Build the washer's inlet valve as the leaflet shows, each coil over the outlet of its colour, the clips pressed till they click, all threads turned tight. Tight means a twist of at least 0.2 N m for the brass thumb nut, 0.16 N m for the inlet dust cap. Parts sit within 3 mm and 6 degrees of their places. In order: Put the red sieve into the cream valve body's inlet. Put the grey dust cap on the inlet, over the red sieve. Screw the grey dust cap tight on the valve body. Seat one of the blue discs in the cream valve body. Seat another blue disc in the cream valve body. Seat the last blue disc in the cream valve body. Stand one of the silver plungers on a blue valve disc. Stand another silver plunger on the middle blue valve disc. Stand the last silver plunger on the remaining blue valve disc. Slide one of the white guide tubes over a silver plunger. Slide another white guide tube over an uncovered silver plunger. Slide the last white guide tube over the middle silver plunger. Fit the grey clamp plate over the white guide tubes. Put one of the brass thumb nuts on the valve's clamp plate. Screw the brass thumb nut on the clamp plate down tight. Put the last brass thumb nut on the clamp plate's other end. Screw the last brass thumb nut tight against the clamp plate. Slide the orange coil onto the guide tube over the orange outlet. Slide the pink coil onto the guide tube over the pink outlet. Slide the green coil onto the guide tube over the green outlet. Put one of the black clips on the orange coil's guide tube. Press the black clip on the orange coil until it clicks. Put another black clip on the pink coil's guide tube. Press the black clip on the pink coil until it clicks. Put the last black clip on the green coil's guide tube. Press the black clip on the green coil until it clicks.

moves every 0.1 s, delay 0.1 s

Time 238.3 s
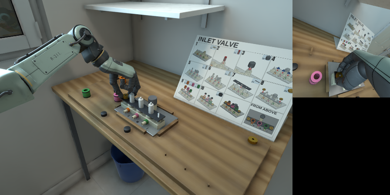C531 R478588407503600500599497513016t519538649i531574650m508573650r486551568e413541319

hold
Rt501509497i499496499m499496498
R500500500500497501500t500503499i500499499m500499499
R500500500500486501500t500499500i500501500m500501500
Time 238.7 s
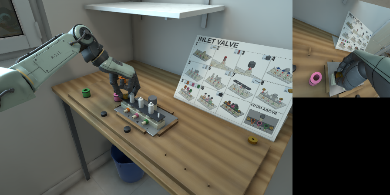C531 R478588407502600500598498518017t520538649i531574649m508574650r486551568e413541319

R500500500500474500500
R500500499500469500500t500499500i500501500m500501500
R500499499501471500500i500501500m500501500
R500500500501473500500t500497500i500503500m500504500
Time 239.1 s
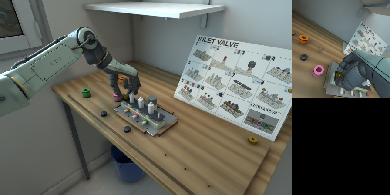C531 R478587406501600501581498559021t520536649i531576650m508575650r486551568e411542312

R500500501501473500500i500503500m501504500
R500500500500473500500i500501500
R500500499500473500500t500499500m500501500r500499504
R501500499500473500500r500499506
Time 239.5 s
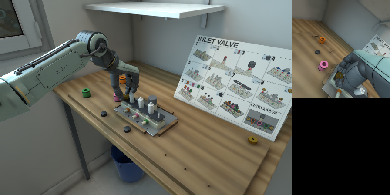C531 R478588407501600501554498584025t520534649i531578650m509579650r486551569e412542310

R501500499500473500500r501499506
R500501500500472501500t500501500i500501500r501499506
R500500500500471501500t500505500i500498500m500497500r501498507
R500500499500469500500t500506500i500496500m500495500r500499505
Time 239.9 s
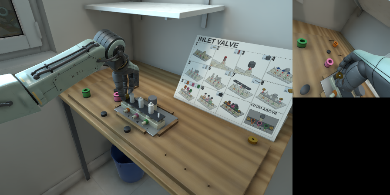C531 R478588406501600502513498599023t520535649i531578650m508578650r487549578e418541314

R501500500500470500500t500506500m500495500
R501500500500481501500t499500499i500496500m500495500
Rt499506498i499499499m500498499
Rt500515496i499495499m499496498r500500497
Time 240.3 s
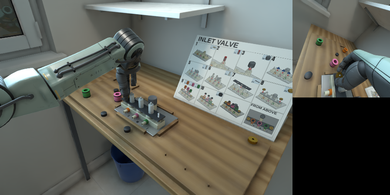C531 R478588406500600502484498599018t520537649i531574650m508574650r487549580e424539319

R500500500499503500500t502523493i498492497m499492496r500500496
R500500500499515500500i499491497
R499500501500528500500t502522493i498490497m500491496r500500497
R499500501500532500500t502523492r500500497
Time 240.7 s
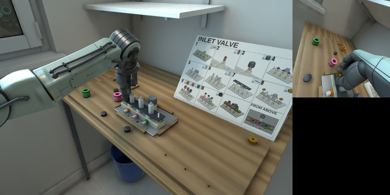C531 R478588406500600502507498600015t520539649i531574649m508573649r487549576e419540315

R499500501500530500500i498490497r500500497
R500500501500529499500r500501497
R500500501500528499500r500501497
R500500500500527499500
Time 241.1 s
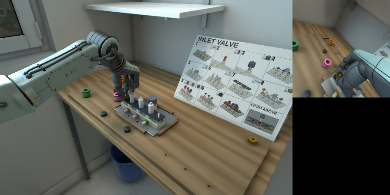C531 R478588406500600501550499587015t519539649i531574650m508573649r487550571e413542311

R500500500500527499500r500501497
R500500501500527499500
R500500501500527500500
R501500501500527500500t505522492m499490496r500501498
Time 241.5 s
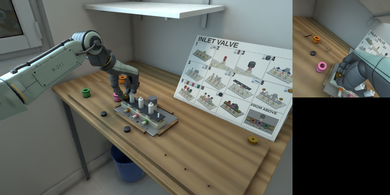C531 R477588406501600501581498559016t518539648i531574650m508574649r487551569e411542311

R501500500500529500500
R501500500499531500500
R501500500499529500500
R501499499499518500500t508523493
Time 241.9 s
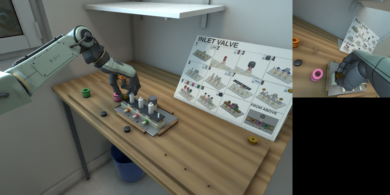C531 R477588407502600501598498519016t516538648i531572649m508575650r487551567e413541318

hold
hold
R500499499500500500500
hold
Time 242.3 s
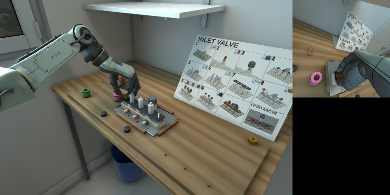C531 R477588407503600501599497514015t517539648i531573649m507574650r487551567e413541319

Rt509523493
hold
R500500500500500500500
Rt510523492m500489495
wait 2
Rt505521493
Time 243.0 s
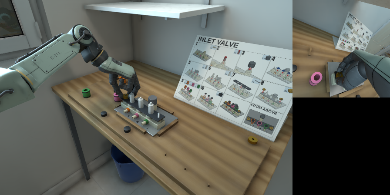C531 R477588407503600501599497514014t521540648i531573649m508574650r487551567e413541319

Rt502510497i499496498m500495498
R501500499500498501500t499500500i500501500m500499500
R501500499499486501500t500499500m500501500
R500500499500474500500
R500500499500470500500t500500499i500501500m500501500
